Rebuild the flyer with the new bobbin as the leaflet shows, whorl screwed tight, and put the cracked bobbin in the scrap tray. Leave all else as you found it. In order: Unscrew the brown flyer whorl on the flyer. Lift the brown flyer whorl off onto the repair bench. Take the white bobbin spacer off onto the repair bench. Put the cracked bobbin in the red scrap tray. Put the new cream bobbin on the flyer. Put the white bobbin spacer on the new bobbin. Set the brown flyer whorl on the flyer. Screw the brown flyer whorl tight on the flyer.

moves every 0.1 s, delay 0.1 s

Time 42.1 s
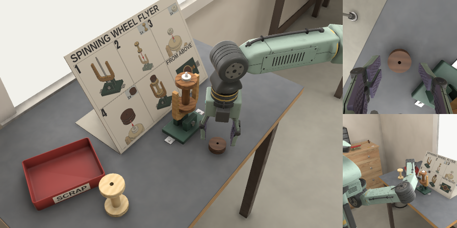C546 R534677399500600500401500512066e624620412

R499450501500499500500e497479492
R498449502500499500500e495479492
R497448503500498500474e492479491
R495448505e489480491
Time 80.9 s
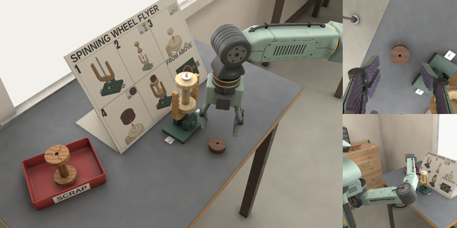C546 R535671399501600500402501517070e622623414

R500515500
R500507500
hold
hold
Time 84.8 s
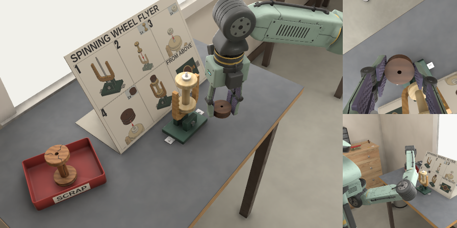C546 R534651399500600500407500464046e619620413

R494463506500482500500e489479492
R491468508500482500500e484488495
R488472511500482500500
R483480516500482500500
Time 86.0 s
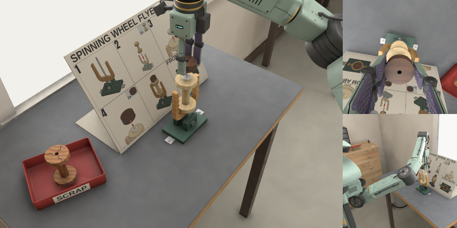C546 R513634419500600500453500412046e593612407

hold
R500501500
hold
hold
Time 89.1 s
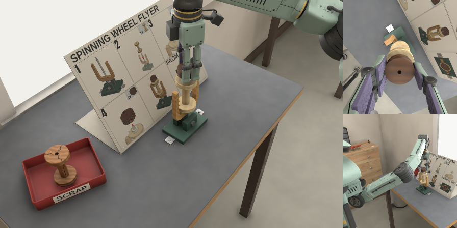C546 R513639420500600500477500597046e598605405

R501502499500556500500
R500502499500556500500
R500502499500558500500e500500500
R500502499500558500500
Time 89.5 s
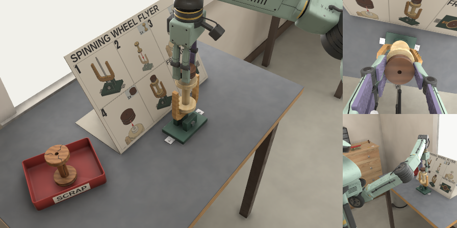C546 R513639420500600500557500582046e598604404

R500502499500557500500e499503502
R500502499500556500500
R500502499500557500500e499502501
R500502499500557500500
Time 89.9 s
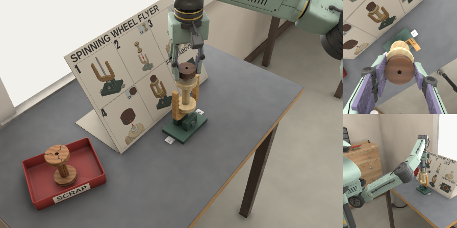C546 R513639420500600500599500512046e598604405

R500502499499557500500e500500500
R500502500499557500500e499503502
R500502500500558500500
R500502500500553500500
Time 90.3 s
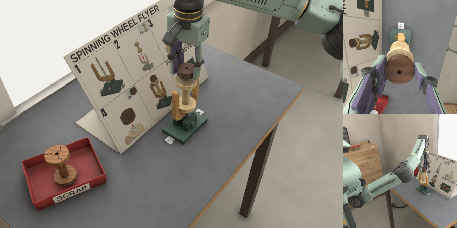C546 R513639420500600500575500434046e598605405

R500502500500533500500
R500502500500512500500
hold
hold
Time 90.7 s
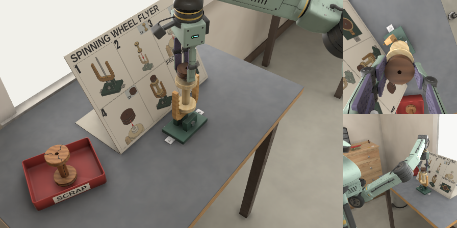C546 R513639420500600500534500406046e598603404

R500500500500500500500
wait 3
R500500500500500500512
hold
hold
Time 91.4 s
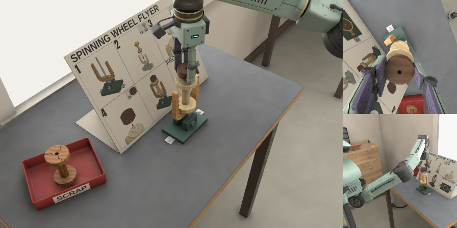C546 R513639420500600500533500406047e598603404

hold
R500500500500498500500
R500501500500481500500
R500501500500459500500
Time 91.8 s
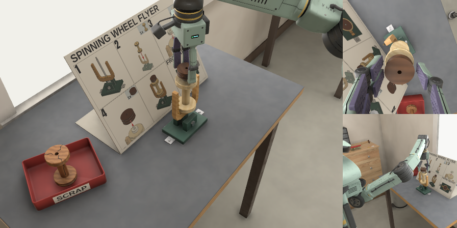C546 R513639420500600500534500406058e598603404

R500501500500448500500e496511506
R499501499500445500500
R500500499500444500500e496509504
R500500500500444500500
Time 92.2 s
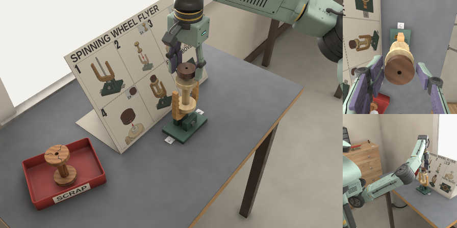C546 R513640420500600500586500449058e598608406

R500500500500444499500e496508503
R499500500500444499500
R500500500500444500500
R500500501500445500500e498509503
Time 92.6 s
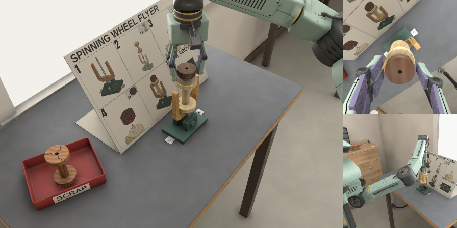C546 R513640419500600500596500529058e596612408

R500500500500445500500
R500499499500444500500e500498499
R500500500500444500500e502495498
R500500501501445500500
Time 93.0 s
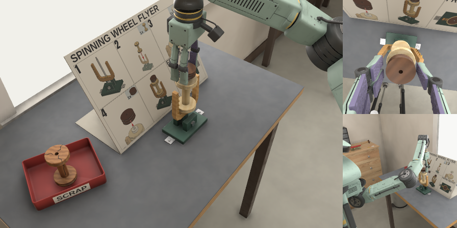C546 R513640419500600500543500590058e595615409

R500500500500444500500e498505502
R500500499500445500500e501496499
R500500500500443500500e502497499
R500500500500443500500
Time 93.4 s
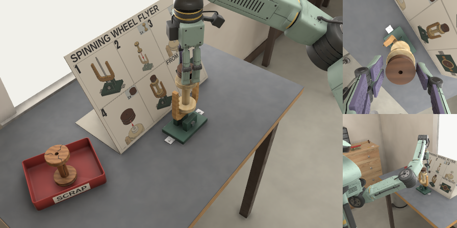C546 R513639419500600500465500594058e595614409

R499500500500443500500e500498499
R500500500500444500500e502494498
R501499500500445500500
R500499500500443500500e498505502
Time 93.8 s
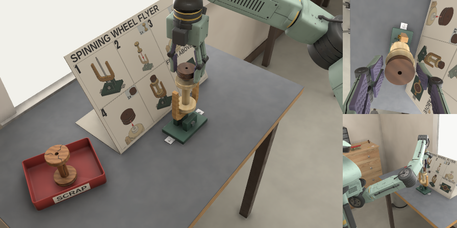C546 R513639419500600500407500538058e595614409

R499500500500445500500e502495498
R500500500500445500500
R501500500500462500500e500500500
R500500500500484500500
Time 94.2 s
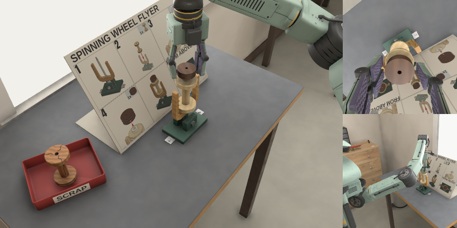C546 R513639419500600500409500458058e595614409

R500500500
R500500500500500500483
R500500500
hold
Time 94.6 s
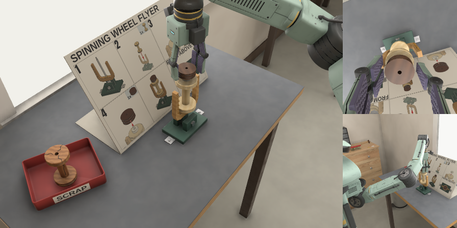C546 R513639420500600500416500446058e595614409

hold
hold
hold
hold
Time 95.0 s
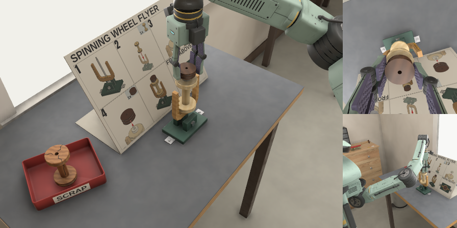C546 R513639420500600500416500446046e595614409

R500500500500500500493
R500500500500501500504
R500500500500519500500
R500500500500541500500e503494498
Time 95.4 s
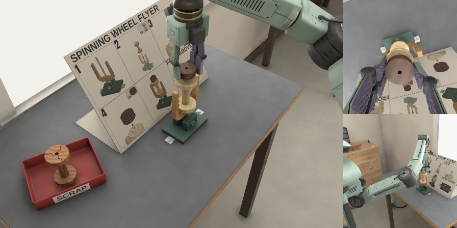C546 R513639420500600500414500449046e595614409

R500500500500553500500
R500500500500556500500e504490496
R500500500500556500500
R500500500500557500500e505488495
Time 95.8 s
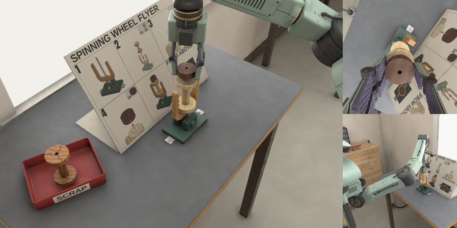C546 R513639420500600500403500523046e596611408

R501500500500557500500
R501500500500557500500e504488495
R501500500500558500500
R501500499500556500500
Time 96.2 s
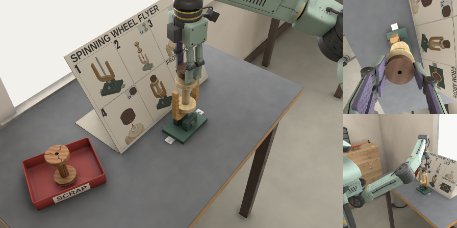C546 R513639420500600500452500588046e597606406

R501500499500557499500e500498499
R501500499500557499500
R501500499500557500500e500502501
R501500499500557500500
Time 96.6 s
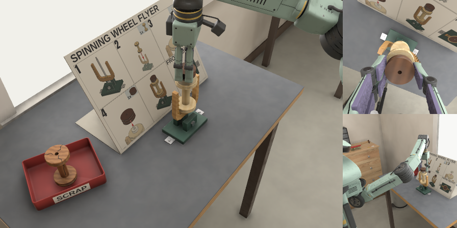C546 R513639420500600500534500594046e598605405

R501500499500556499500e499501500
R501500498500557499500
R501500498500557500500
R501500498500556500500e500502501
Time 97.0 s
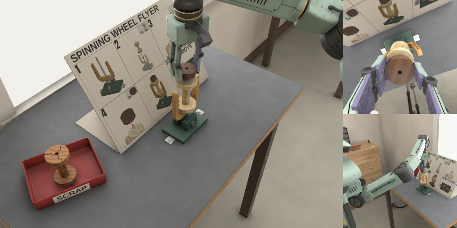C546 R513639420500600500592500538046e598605405

R500501498499557500500
R500500498499557500500e499503501
R500501498500557500500
R500501498500557500500
